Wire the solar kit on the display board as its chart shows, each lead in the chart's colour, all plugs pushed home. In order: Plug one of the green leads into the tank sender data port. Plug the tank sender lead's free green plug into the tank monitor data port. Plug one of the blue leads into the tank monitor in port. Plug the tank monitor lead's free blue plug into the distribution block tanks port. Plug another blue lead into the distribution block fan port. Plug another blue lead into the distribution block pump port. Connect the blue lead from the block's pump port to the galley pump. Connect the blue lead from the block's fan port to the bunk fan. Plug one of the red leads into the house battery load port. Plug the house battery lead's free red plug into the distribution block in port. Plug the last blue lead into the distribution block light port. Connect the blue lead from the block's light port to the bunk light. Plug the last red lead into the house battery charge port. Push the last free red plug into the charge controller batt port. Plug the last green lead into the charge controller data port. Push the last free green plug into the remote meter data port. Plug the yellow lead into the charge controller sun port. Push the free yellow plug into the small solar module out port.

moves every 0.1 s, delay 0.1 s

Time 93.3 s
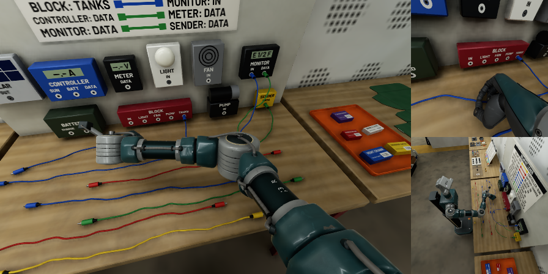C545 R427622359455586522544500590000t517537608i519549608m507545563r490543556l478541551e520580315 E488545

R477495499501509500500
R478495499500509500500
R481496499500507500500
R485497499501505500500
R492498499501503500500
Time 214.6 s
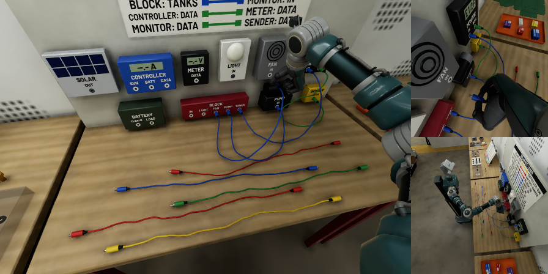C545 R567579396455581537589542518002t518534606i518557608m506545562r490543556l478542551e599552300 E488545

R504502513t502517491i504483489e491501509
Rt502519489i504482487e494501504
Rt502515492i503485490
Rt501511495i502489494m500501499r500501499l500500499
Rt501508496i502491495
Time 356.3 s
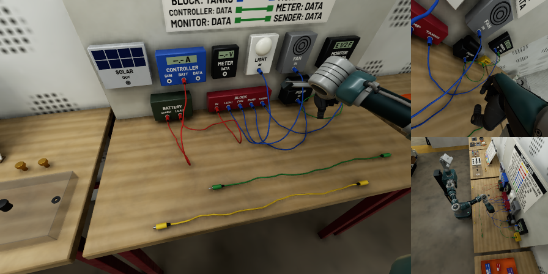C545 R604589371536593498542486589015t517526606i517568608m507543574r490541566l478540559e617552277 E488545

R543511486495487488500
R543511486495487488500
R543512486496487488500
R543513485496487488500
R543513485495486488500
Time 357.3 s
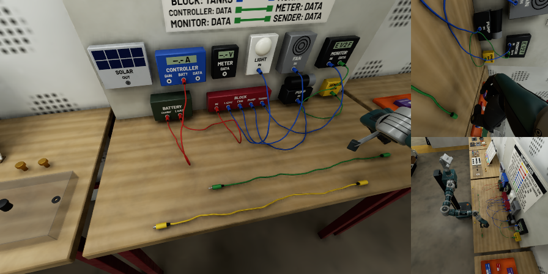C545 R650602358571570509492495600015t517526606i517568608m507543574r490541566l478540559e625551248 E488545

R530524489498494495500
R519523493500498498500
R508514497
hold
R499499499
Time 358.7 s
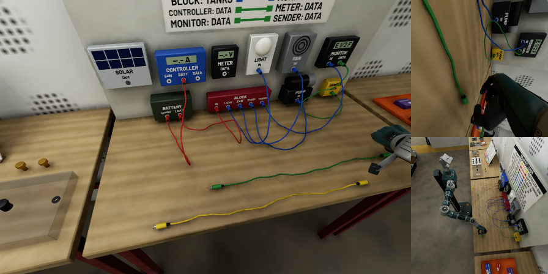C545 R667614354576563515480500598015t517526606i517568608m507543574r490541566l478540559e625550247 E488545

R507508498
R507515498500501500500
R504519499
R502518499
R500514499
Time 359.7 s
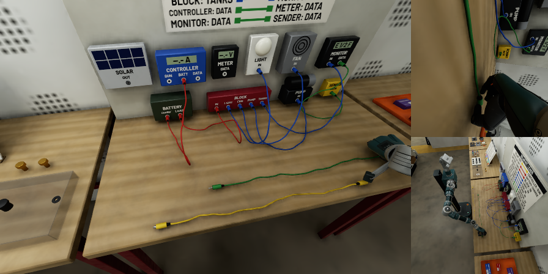C545 R670625354576563514481500598015t517526606i517568607m507543574r490541566l478540559e625552252 E488545

Rt501500501
Rt501502501i500497501
R499500499t501505500i501495500
R500499499
Ri501495500
Ri500495500
Rt500501500i500495500
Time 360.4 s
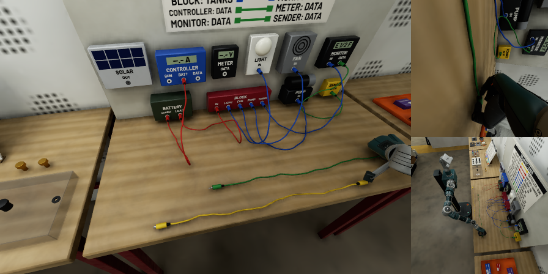C545 R670625354576563514481500598007t517531606i518563608m507543574r490541566l478540559e625552252 E488545

Rt500502500i501495500
Rt500503500i501495500
R499498498t500503500i500495500
R499488498t501502499i501496498r500500499
R498474499t501511494i502489493m500500498r500500497l501500498
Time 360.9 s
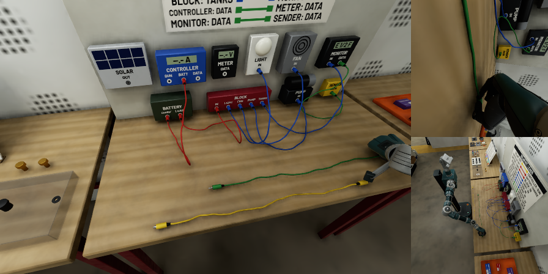C545 R670624353576563514481501598003t517533607i518558609m507543574r490541566l478540559e625552252 E488545

R493459500t502515491i503486490m500500497
R486451500500499500500t501510494i502491494m500500497r500500497l501500497
R477451500500495500500t501509495i502492495m500500497r500500497
R469456501500491500500m500500497l501500498
R462463503500488500500i502490494m500500497r500500497l500500498e500495486
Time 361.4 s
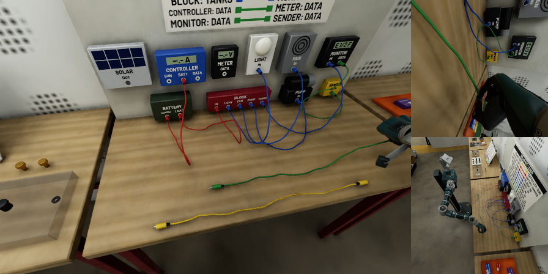C545 R663602354576563518477500597002t518534606i519558608m507543569r490540562l479540556e625548244 E488545

R457469504499486500500t501511494i502488493m500500497l500500498e500497489
R453474505499485501500t501514492i502486491m500500497r500501497l500500498e500499493
R451477505500485501500t502515491i501485489m500500497r500501497l500501498
R449481506500486501500t502515492i501485490l500501498
R449483506499486500500t502515491m500501498r500501498l500501498
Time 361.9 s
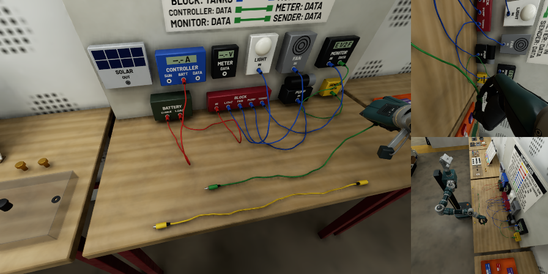C545 R639587357568564536452501588002t518534606i518558608m507543565r490541558l478540553e625546238 E488545

R449485507499485500500t500512493i502488492
R449487507500485501500t500508495i502491495m500501498r500501499l500501499
R449488507500486501500m500501499r500501499
R448488507499486501500
R447489508499485501500
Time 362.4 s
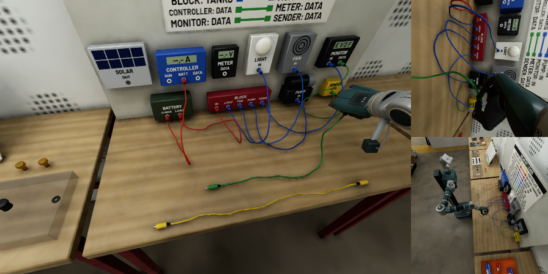C545 R611580362556564552431502572003t518534606i519558608m507545562r490542556l478542551e625546242 E488545

R448490509500485501500
R449491509500485501500
R449491509499486500500
R448492509499486500500
R448492510500485501500
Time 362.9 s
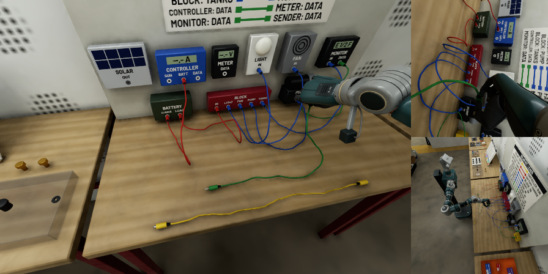C545 R586576367541565563415502553003t518534606i519558608m507545562r490543556l478542551e624549253 E488545

R449492510500485501500
R449493510500486501500t500509495i502490494
R449493511500486501500t500508496i502491495e488506535
R449494512500485500500e485504536
R449494512500485500500e483505535
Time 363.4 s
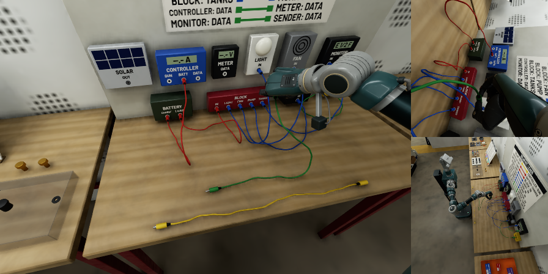C545 R558573374522566571404501529003t518534606i520558608m507545562r490543556l478542551e619554271 E488545

R449495513499485501500e481505535
R449496514499486501500
R450496515500486501500
R450496515500486501500
R451496517500486500500
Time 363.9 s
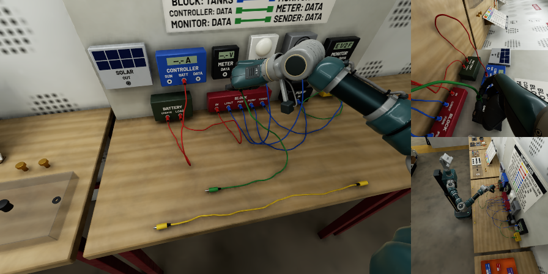C545 R531571382502567574400501502003t518534606i520558608m507545562r490543556l478542551e608557291 E488545

R451497519500486500500
R452498522500488501500t501510495i500489493e461503533
R455500525500493501500t502512493i501487491e460500530
R461501526t502515491i503485490e462499525
R474502521t502517490i504484489
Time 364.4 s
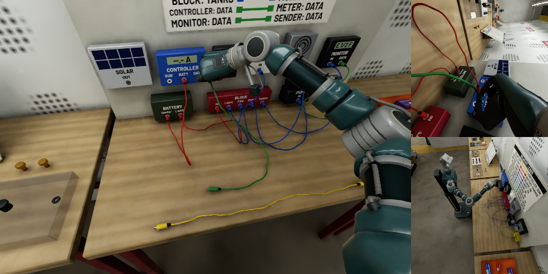C545 R503570395485568572402500480003t519534606i518558608m507545562r490543556l478542551e588558309 E488545

R487502514501500500500t501519488i504482487
R496501508t501520488i504481487
R498500503t501516490i504485490r499501500
Rt500512493i502488493m500501499r499501499l500501499
Rt500508495i502492495
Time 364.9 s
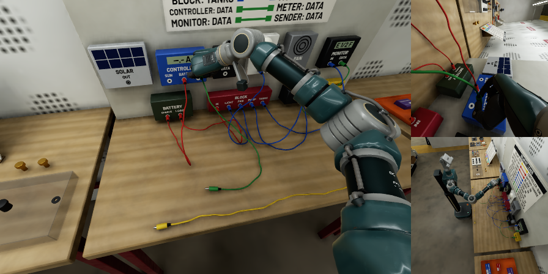C545 R498570401485568572402500480003t518534606i518558608m507545562r490543556l478542551e579558314 E488545

hold
Rm500499501l501499501
hold
R500501499
R501510502500499499500
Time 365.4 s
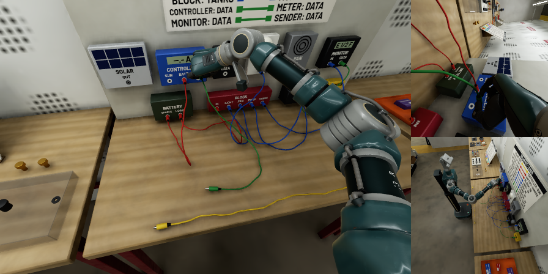C545 R498571401485568572402500480003t518534606i519558608m507545562r489543555l478542550e579558314 E488545

R501519505500498499500
R499518507500498500500
R496510508
R496504505
R497501501
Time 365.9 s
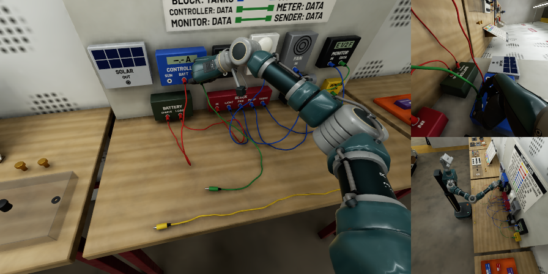C545 R497578405484568572403500478003t518534606i519558608m507545562r489543555l478542551e576561315 E488545

hold
R500499499
hold
hold
R497499500
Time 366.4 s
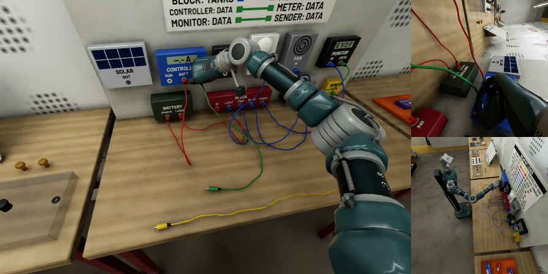C545 R497578406484568572403500478003t518534606i519558608m507545562r489543555l478542551e575562315 E488545

R496499501
R496500503
R496500504
R497500503
R499499502
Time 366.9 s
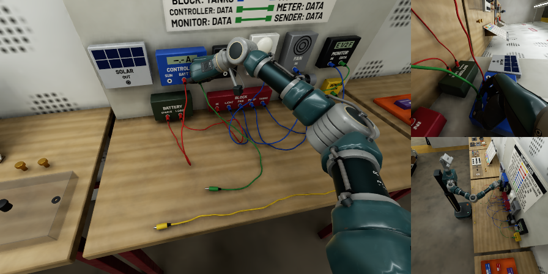C545 R496578407484568572403500478003t519534606i519558608m507545562r489543555l478542551e573562316 E488545

R500498501t500509495i502490494r500500501
Rt499508496i501491495
Rt500509495
hold
Rt500511493i502488493
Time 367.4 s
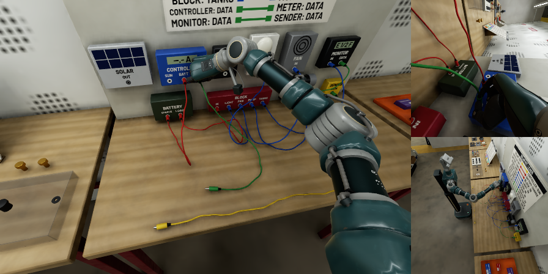C545 R496578408484568572403500478003t518534606i518558608m507545562r490543556l478542551e572562317 E488545

Rt500514492i503486492
Rt501517490i504484489
R499500501t501519489i504482488
R498501503t501520488i504481487
R498500504
R498500504
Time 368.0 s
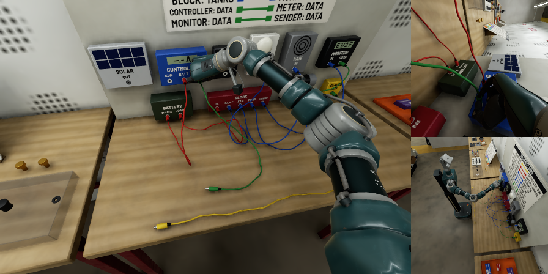C545 R496578409484568572403500478003t519534606i518558607m507545562r490543556l478542551e572562317 E488545

R498500504
R498500505
R498500506
R498500507500500500500
R498499507
